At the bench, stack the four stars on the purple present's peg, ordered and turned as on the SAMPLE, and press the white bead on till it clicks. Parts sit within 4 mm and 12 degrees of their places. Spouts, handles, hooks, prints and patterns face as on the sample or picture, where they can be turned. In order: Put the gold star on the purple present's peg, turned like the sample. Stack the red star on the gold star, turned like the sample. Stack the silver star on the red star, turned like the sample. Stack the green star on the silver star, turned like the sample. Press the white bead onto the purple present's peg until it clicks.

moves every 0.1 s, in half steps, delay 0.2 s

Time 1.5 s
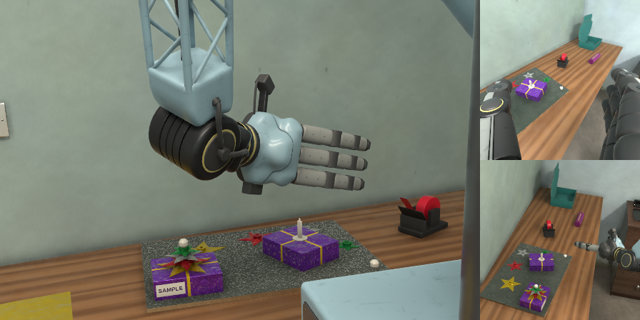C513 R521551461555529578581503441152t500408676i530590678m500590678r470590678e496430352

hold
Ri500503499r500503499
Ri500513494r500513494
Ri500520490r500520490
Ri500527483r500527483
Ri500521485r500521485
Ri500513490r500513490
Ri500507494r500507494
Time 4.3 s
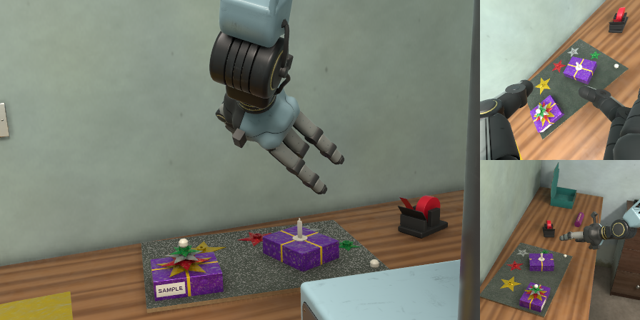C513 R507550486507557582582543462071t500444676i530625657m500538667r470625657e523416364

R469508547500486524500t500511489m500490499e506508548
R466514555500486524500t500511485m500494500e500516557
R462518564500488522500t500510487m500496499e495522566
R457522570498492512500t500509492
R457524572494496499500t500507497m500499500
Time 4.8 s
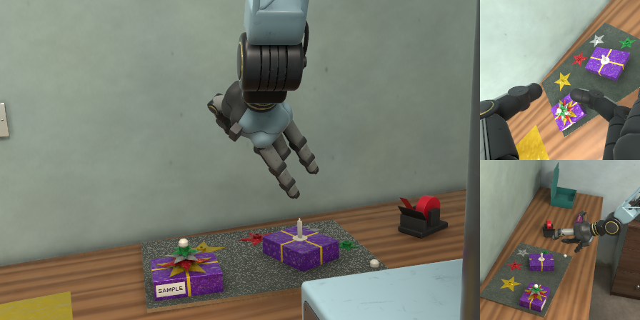C513 R500551497489557581576557470042t500460666i530625657m500526660r470625657e525418376

R457528570486502489500t500506500
R458532568480504486500t500505501
R461532562476504486500t500499500m500498499
R468532557474504485500t500500499i500496504m500493497r500496504
R471530550472504485500t500502500i500500499m500501500r500500499
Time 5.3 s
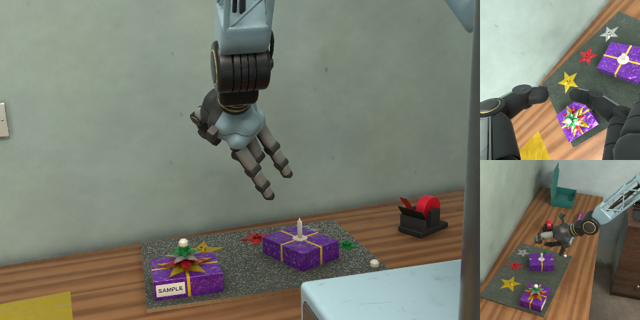C513 R489559516490566575577552465029t500471658i530625657m500524660r470625657e514427387

R472530546472504487500t500504499i500498501m500497499r500498501
R476530545473502489500t500503501i500502498m500504502r500502498e453558538
R478530543473502491500e469556551
R479532541471502491500m500503501e478558559
R479534539471502491500
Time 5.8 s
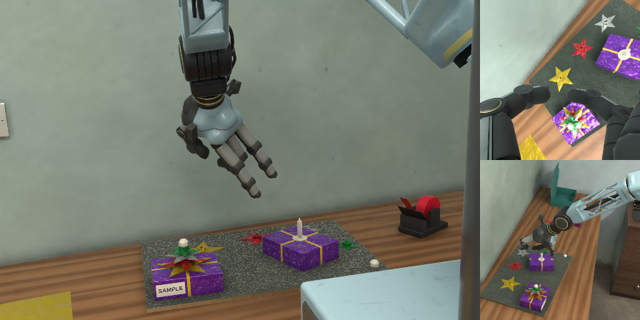C513 R482567528500582557581533452025t500473657i530624657m500522660r470624657e496442393

R479538537471502493500
R481538537470500495500
R484540536470500497500
R484544536470500497500
R484548534470502499500
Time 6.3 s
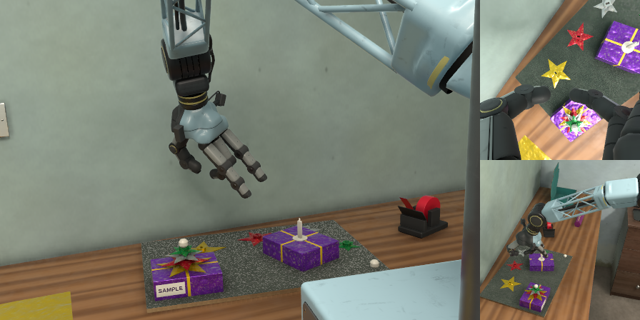C513 R477576537507594534582514444027t500474658i530625657m500524660r470625657e491459409

R484552534469502501500
R486558534471500503500
R486566532471500503500
R487576530475500506500
R489580527480500509500
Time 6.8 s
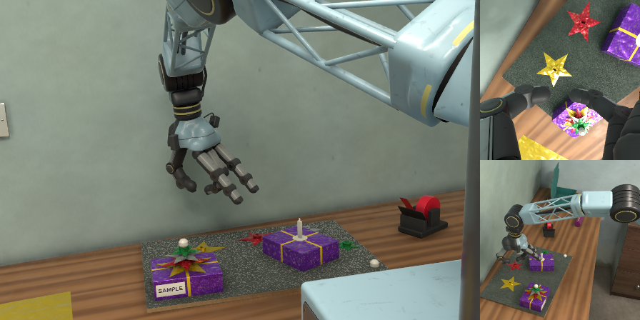C513 R472589544509599508581497442027t500474658i530625657m500524660r470625657e495481431

R495578519488500508500
R494574513
R495566507
R495554503
R500536502
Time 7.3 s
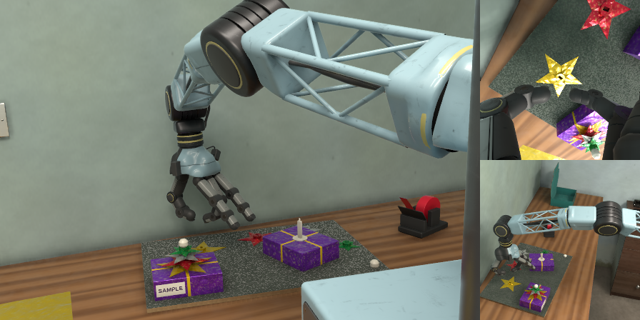C513 R470609549506600496581492443027t500474658i530625657m500524660r470625657e502506446

R502526500
R502514502
hold
R500500500
hold
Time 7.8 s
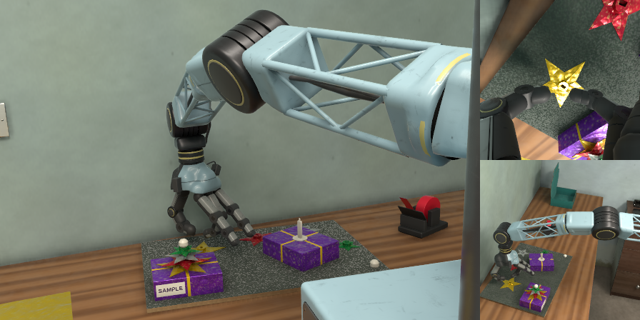C513 R470616549506600496582493443027t500474658i530625657m500524660r470625657e503512448

hold
R504510490
R507520481
R505530483
R502530490
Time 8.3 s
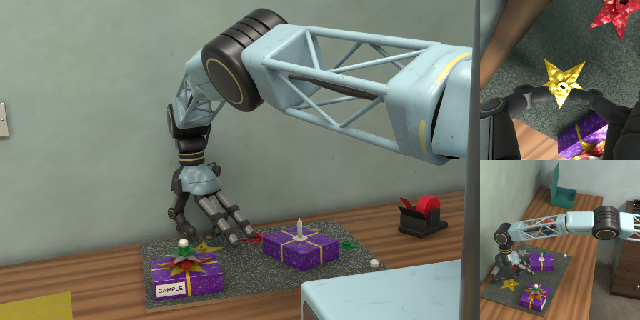C513 R470618548505600496582493443027t500474658i530625657m500524660r470625657e502512448

R501530496
R500520500
R500510500
hold
Rt500502500m500498500
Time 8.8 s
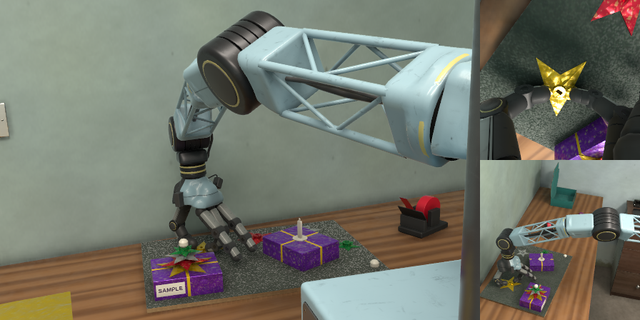C513 R471624546505600496582493443027t500474658i530625657m500524660r470625657e501513447

Rt500505500m500495500
Rm500495500
Rm500495500
Rt500502501m500495500
Rt500502501m500495500
Rt500503501m500500499
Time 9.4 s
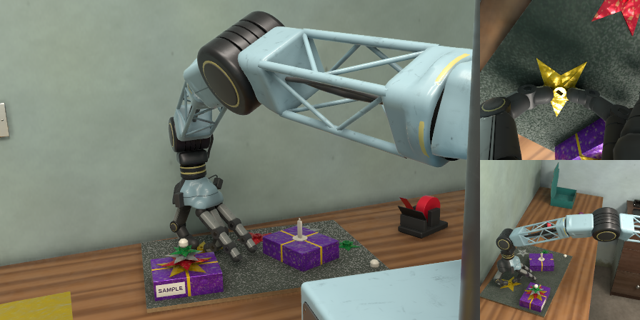C513 R471624546505600496582494443018t500478657i530625657m500520660r470625657e501513447

Rt500499499i500499501m500498498r500499501
Rt500501499i500494505m500495497r500494505
Ri500493506m500494498r500493506
R500500500i500492506r500492506
R500494500t500502499i500492506r500492506
R500486500i500492506r500492506
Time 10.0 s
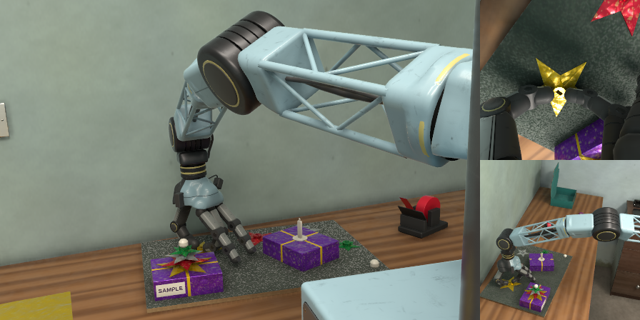C513 R471624546505600496582494443014t500479657i530620661m500517660r470620661e501513447

R502474498t500503499i500492505m500495498r500492505
R502466498i500492505m500496499r500492505
R508458499500496500500i500492505r500492505
R513456496500490500500t500503499i500493504r500493504
R517460497500478500500t500504499i500495503r500495503
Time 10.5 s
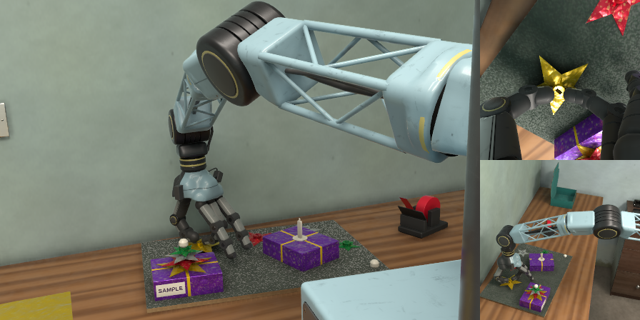C513 R471620546505600496582494443012t500479657i530608669m500515660r470608669e501509446

R515470497500468498500
R515478496500462498500
R515482495498460500500
R515480495500458500500
R519482497500458500500
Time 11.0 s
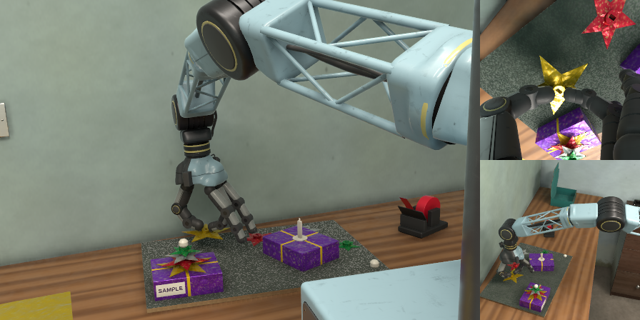C513 R475612546507600498592493460012t500480658i530601674m500515660r470601674e501500444

R515482495500460500500
R519482495500460500500
R519484495500460500500
R519484495502460500500
R521486496502460500500
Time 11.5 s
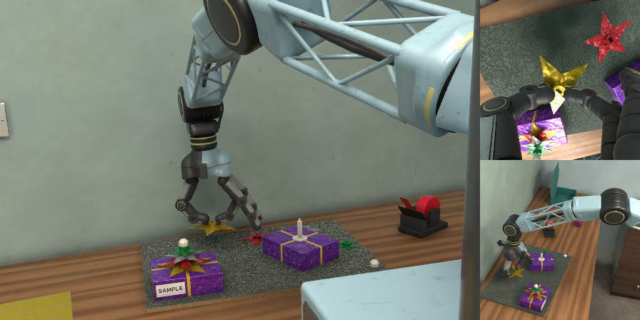C513 R479607545507600500600493499012t500480658i530601674m500515660r470601674e504492443

R521486494500460500500
R521488494500460498500e509474493
R521488496500458498500e511472494
R521488494500458500500e515472497
R523488496500460500500e521470498
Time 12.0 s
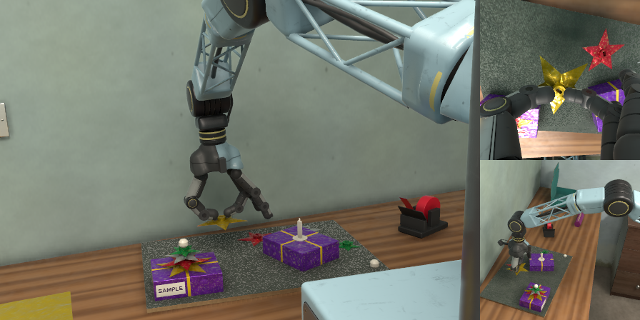C513 R485603543507600503594493534012t500480658i530601674m500515660r470601674e507483442

R523490494500460500500
R521488494500460500500
R523488494500460500500
R525490494500460500500
R523492496500460500500
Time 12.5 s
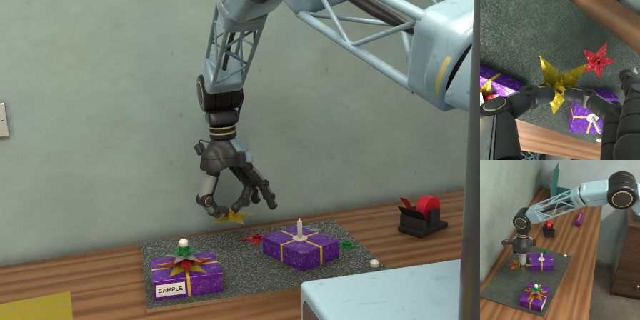C513 R490601542505600505576493565012t500480658i530601674m500515660r470601674e512476441

R525492494500460500500
R523492494500460500500
R523492494502460500500
R523494494500460500500
R523492496500460500500
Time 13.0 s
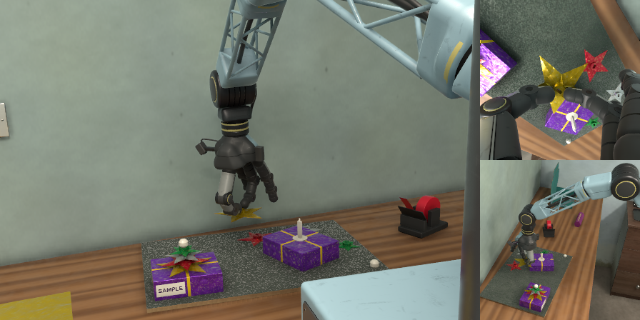C513 R496599541503600506548493587012t500480658i530601674m500515660r470601674e520470441

R525492496500460500500
R525494494500460500500
R523494494500460500500
R525494496500460500500
R523496494500460500500
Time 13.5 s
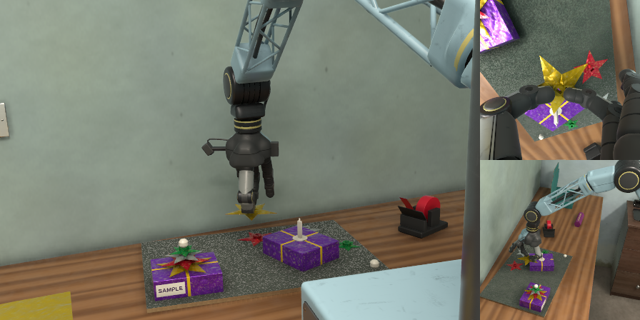C513 R502597540501600507514493599012t500480658i530601674m500515660r470601674e528464442

R525496494500460500500
R523496494500460500500
R525494496502460500500
R527496497502460500500
R525498494500460500500
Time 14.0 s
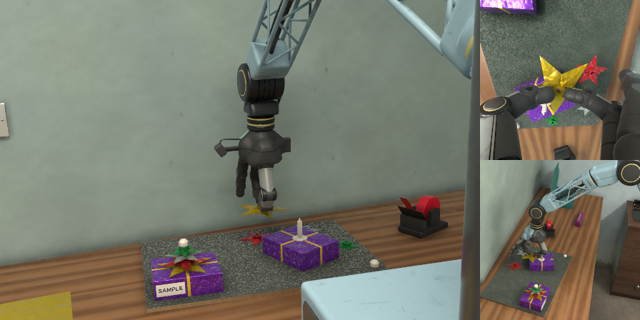C513 R508596538499600507479493597012t500480658i530601674m500515660r470601674e537461443

R523498496500460500500
R525498496500460500500
R525498494500460500500
R525498494500460500500
R525500496500460500500
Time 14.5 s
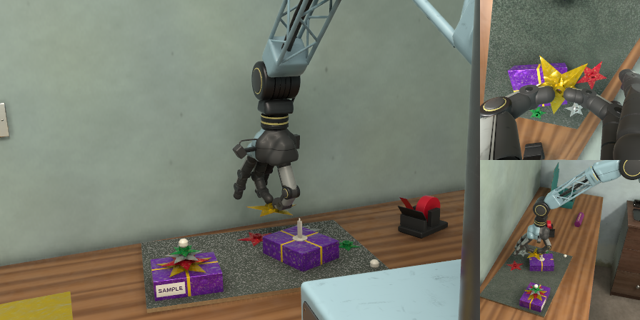C513 R515596537496600506446493584012t500480658i530601674m500515660r470601674e546458444

R525500496500460500500
R525502494500460500500
R525502494500460500500
R523504494500460500500
R523506496500460500500
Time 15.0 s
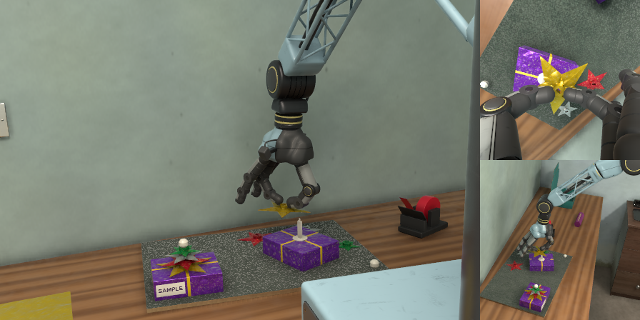C513 R521596536494600504420493560012t500480658i530601674m500515660r470601674e556457446

R519510497500464500500
R514510498500470500500
R509508497500478500500
R504506499500486500500
R502504500500492500500
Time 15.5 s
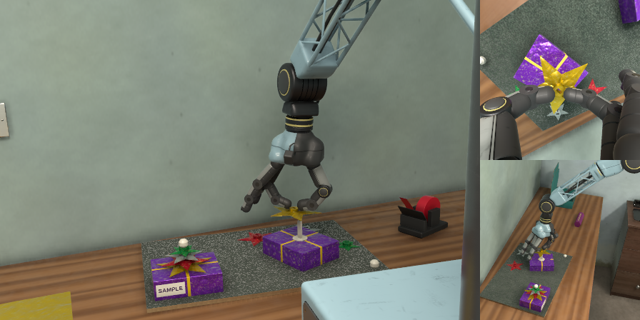C513 R526598535493600502406493532012t500480658i530601674m500515660r470601674e564459447

hold
hold
hold
R504502499500496498500
R508506499501492496500
R511508498501488496500
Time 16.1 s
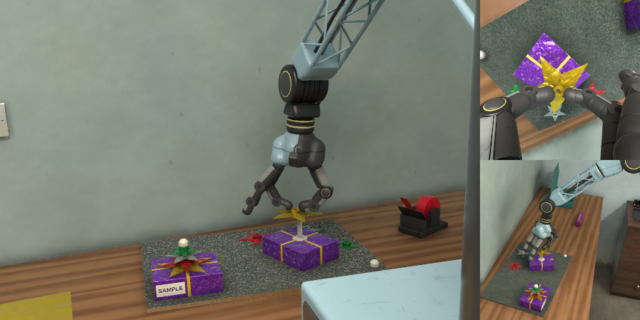C513 R526599535493600502404493527012t500480658i530601674m500515660r470601674e565459448

R510508500501488496500
R506508499
R502508500
R500510500
R500510500
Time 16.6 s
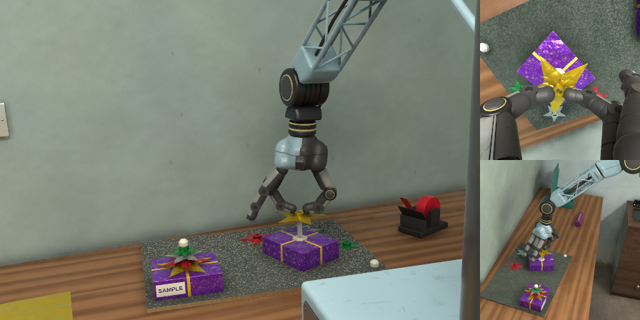C513 R528601535496600502402496519012t500480658i530601674m500515660r470601674e566460449

R500510500
R500510500
R500510500
R500510500
R500506500
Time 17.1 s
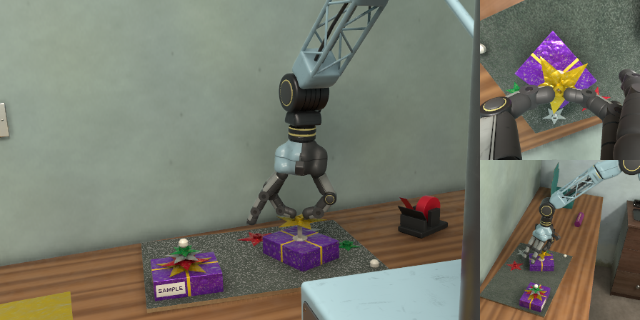C513 R528604535496600501402496520012t500480658i530601674m500515660r470601674e565462449

hold
hold
R500510500
R500518500
R500524500
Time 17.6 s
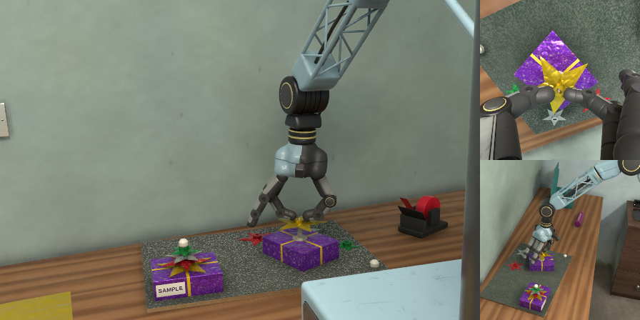C513 R528605535496600502402496520012t500480658i530601674m500515660r470601674e565462450

R500524500
R500522500
R500522500
R500518500
R500516500t500503498m500497499
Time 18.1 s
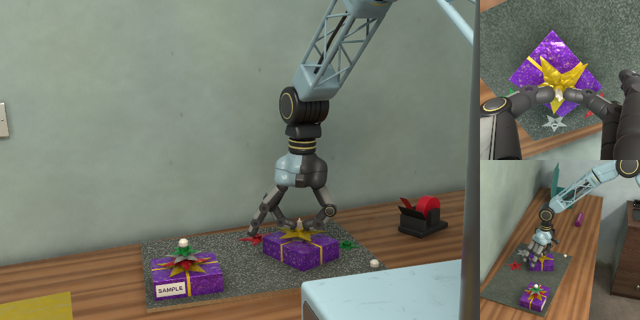C513 R528611535496600501402496520012t500480658i530601674m500515660r470601674e565466452

R500510500t500501500m500499500
Rt500499500m500501500
hold
Rt500498500m500502500
Rt500498500
Rt500497500i500506497m500505500r500506497
Rt500494500i500514491m500507500r500514491
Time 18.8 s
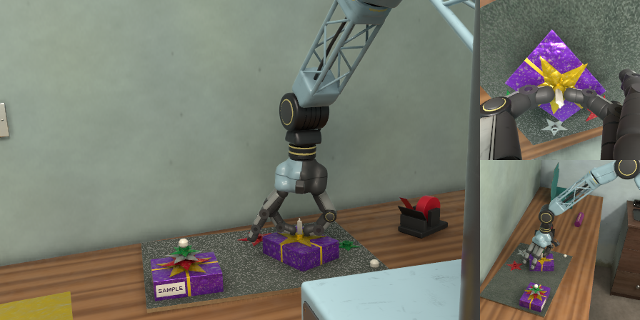C513 R528614535496600502402496519014t500479658i530601674m500517661r470601674e564467453

Rt500495500i500516489r500516489
Rt500497500i500515489r500515489
Ri500511492r500511492
Ri500507495r500507495
R500498500i500503497r500503497
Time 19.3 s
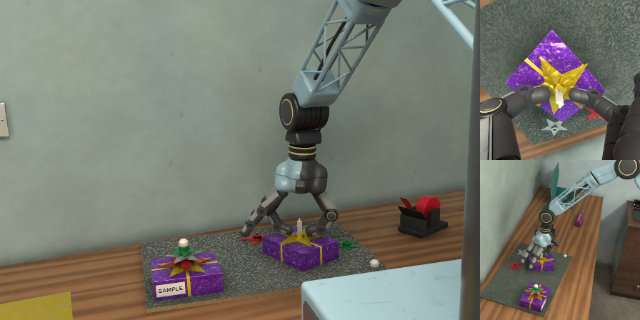C513 R528614535496600502402496519027t500474658i530619661m500524661r470619661e564467453

R500486500i500501499m500500499r500501499
R500474500i500503498r500503498
R500460498i500505496r500505496
R500454500i500502498r500502498
R497448504500498500500
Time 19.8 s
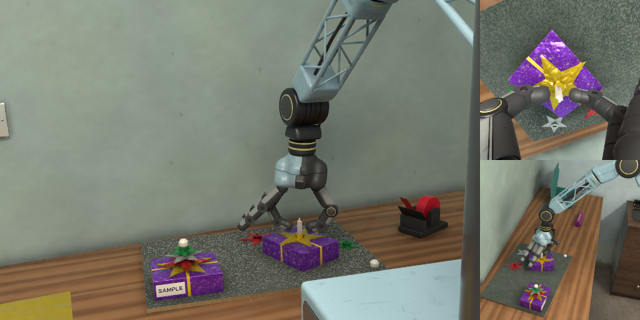C513 R528610535496600502402496519027t500473658i530623658m500524660r470623658e564466452

R492450511500496500500
R472466534500492500500i500502498r500502498
R452486557500490502500i500503497r500503497
R437514572500488502500
R436532576500486502500
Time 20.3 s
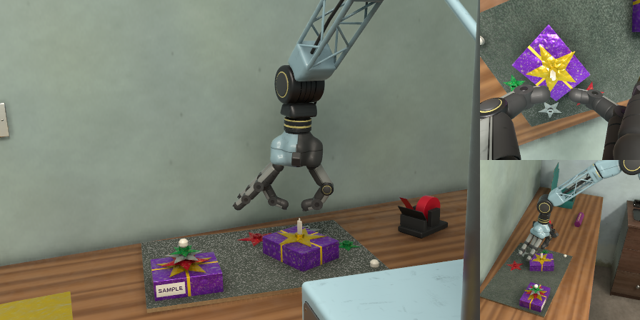C513 R525599539496600502401495516027t500473658i530622659m500524660r470622659e565462449

R436542574500486502500
R439546571500486502500
R447548560502488502500
R459546548502490502500
R476540530502494502500
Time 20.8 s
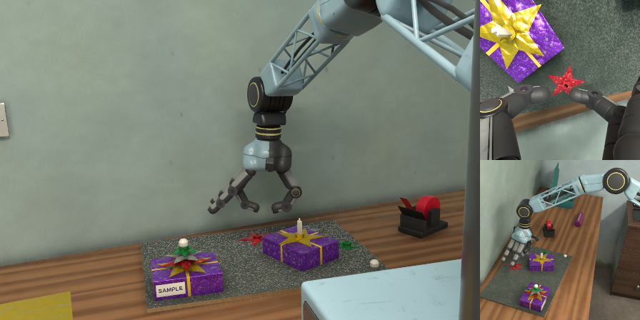C513 R509608557494600499400494504027t500473658i530622659m500524660r470622659e555485460

R487532518502496502500
hold
R498506502
hold
hold
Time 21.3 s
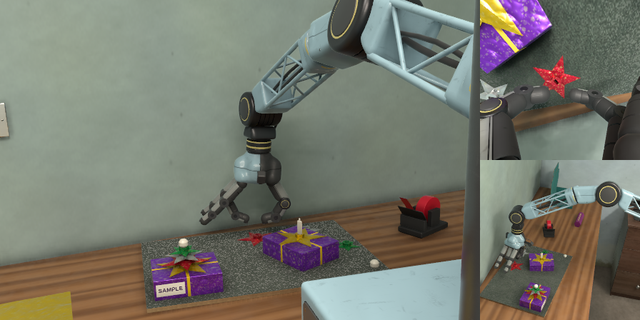C513 R504616563493600499400493499027t500473658i530622659m500524660r470622659e550501465

hold
R502514498
R504530499
R504542499
R502538500
R500532498
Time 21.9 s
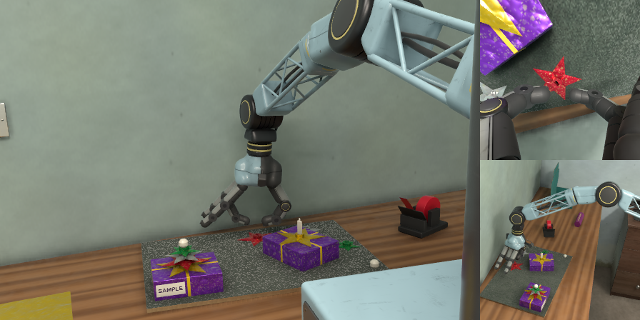C513 R504617562493600500400493499027t500473658i530622659m500524660r470622659e550502465

R500522500
R500512500
hold
Rt500502500i500503497m500499500r500503497
Rt500505500m500495500
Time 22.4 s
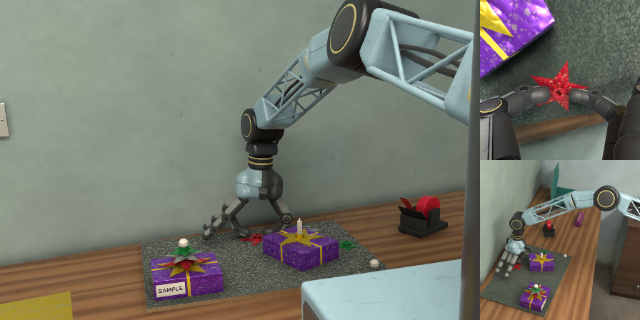C513 R505625562493600500400493499027t500473658i530622659m500524660r470622659e550507466

hold
Ri500503497m500495500r500503497
Rt500503500m500495500
Rm500495500
Rt500503500m500501500
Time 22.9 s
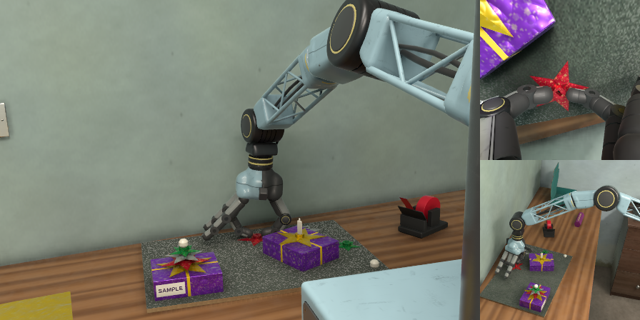C513 R505625562493600500400493499018t500478657i530621660m500519660r470621660e550507466

Rt500499500i500503497m500498499r500503497
Rt500501499i500499500m500495497r500499500
Ri500496503r500496503
Rt500502500i500495504m500495498r500495504
R500494500i500497502r500497502
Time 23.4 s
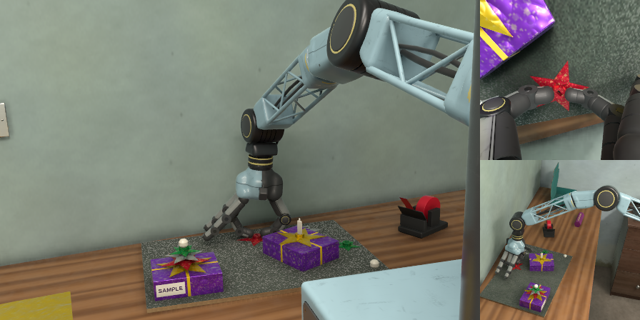C513 R504625562493600500400493499015t500479657i530619662m500517660r470619662e550507466

R500484500i500499501r500499501
R500474500m500495499
R500466500t500503499i500501499r500501499
R502452498500502500500
R505436495500504500500t500504498m500495498
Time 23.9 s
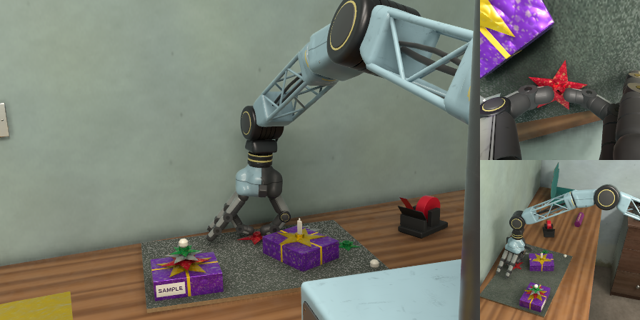C513 R504623562493600500400493499013t500479658i530610669m500515660r470610669e550505465

R513418482500506500500
R524410468500506500500
R542416448500506500500
R554432432498506500500
R563454420498506500500
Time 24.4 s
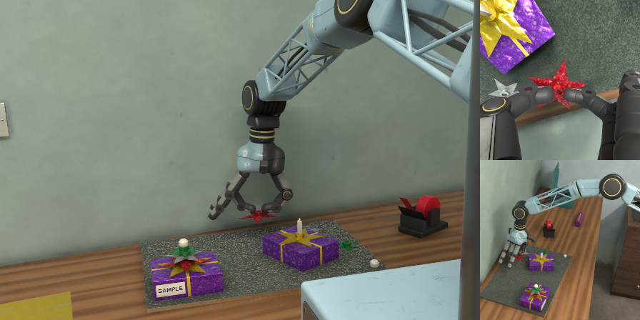C513 R507606559493600501400493503012t500480657i530606671m500515660r470606671e554489462

R565472416
R562492424498504500500
R552508436498504500500
R536520458498504500500
R519524475
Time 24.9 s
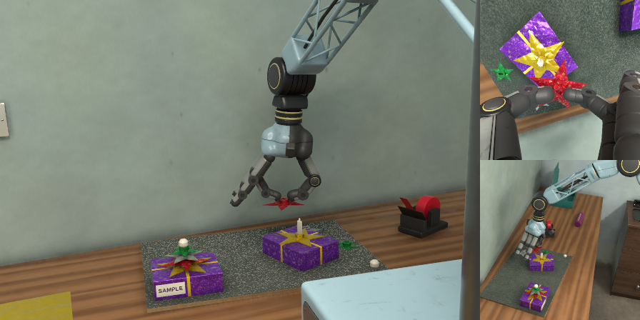C513 R520596542493600501401493507012t500480657i530606671m500515660r470606671e565463450

R508516489498502500500
R503508496
hold
hold
hold
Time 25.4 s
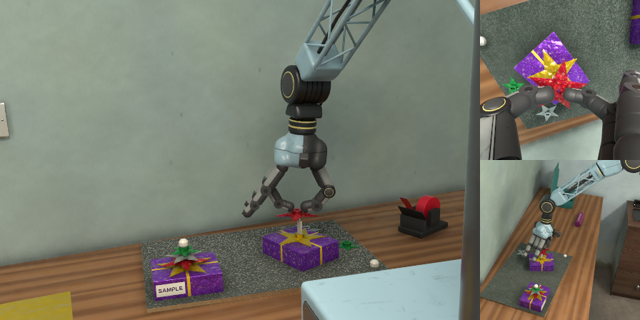C513 R527600534493600501401493510012t500480657i530606671m500515660r470606671e568460449

R502502500500504502500
R504504499499508504500
R508506499497512506500
R506506499497512506500
R504506501
R500508500
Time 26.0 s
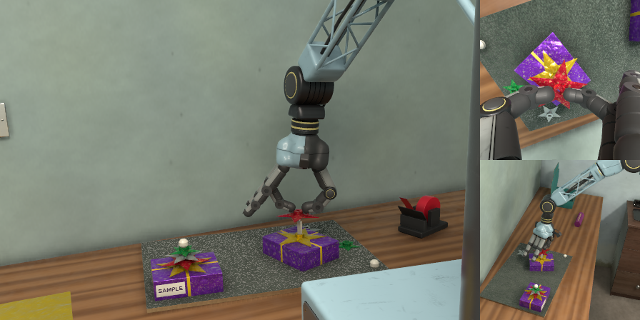C513 R528600534491600500402491515012t500480657i530606671m500515660r470606671e570461449

R500510500
R500510500
R502510500
R500510500
R500512500
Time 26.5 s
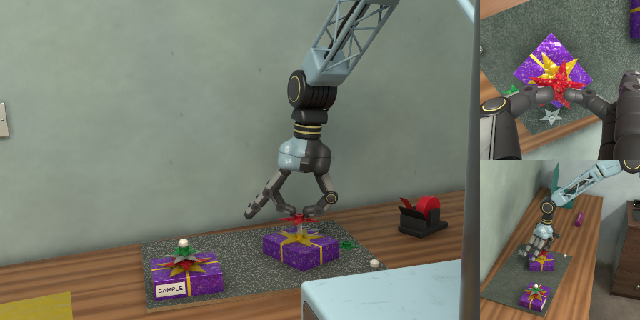C513 R528603534489599500402489518012t500480657i530606671m500515660r470606671e570462450

R500512500
hold
hold
hold
R500508498
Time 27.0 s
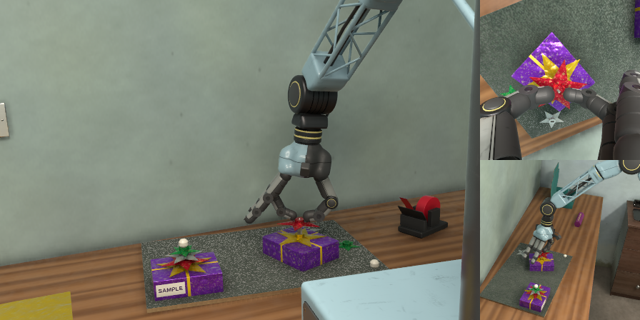C513 R528605534489599500402490518012t500480657i530606671m500515660r470606671e570463451

R500518500
R500524500
R500522500
R500518500
R500514500t500502499i500503498m500496498r500503498
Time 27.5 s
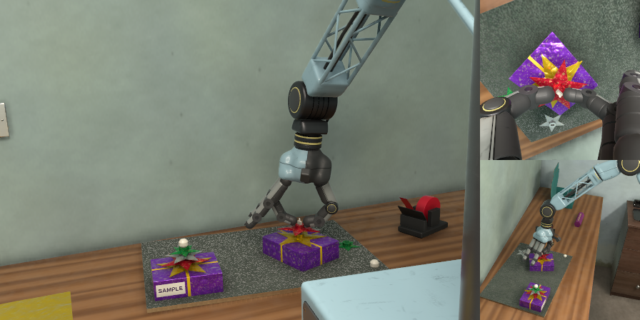C513 R528609534489599500402490518012t500480657i530606671m500515660r470606671e570465452

R498508500t500501500i500501499m500499500r500501499
Rt500499500i500501500m500501500r500501500
hold
R500500500t500498500i500502499m500502500r500502499
Rt500496500i500509494m500506500r500509494
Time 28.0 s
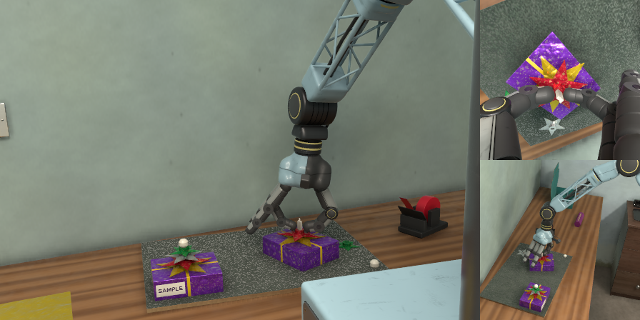C513 R528611534489599500402490518013t500479658i530605672m500515660r470605672e570467453

Rt500493500i500512491m500508500r500512491
Rt500495500i500509493r500509493
Rt500498500i500505496r500505496
Ri500505496r500505496
R500498500
